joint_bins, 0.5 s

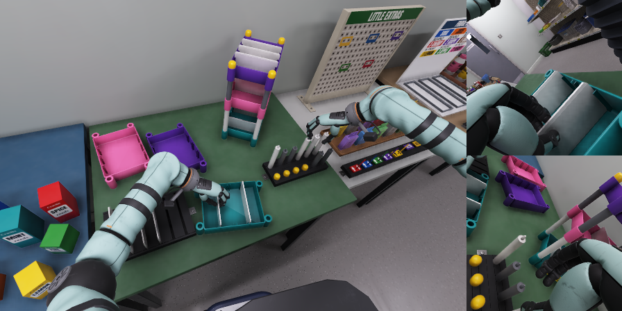R joints 47 58 -38 92 101 -70 1, 539 -239 951, 0 0 -100, 64 77 0, 31, tips 13 18 104, 18 61 105, 4 61 105. L joints 40 31 -39 72 123 -88 -55, 442 93 809, -11 -23 -97, 20 95 -25, 4, tips 15 -35 101, 18 -52 104, 4 -51 101. Torso joints 288. Base. Camera 154 175 1437, 58 -22 -79, -22 -97 11

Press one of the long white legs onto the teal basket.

152 88 106 113 93 130 160 96 128 128 128 128 128 128 128 128 128 127 148 131 164 128 132 157 62 126 137 131 128 126 129 127 125 131 128 128 128 128
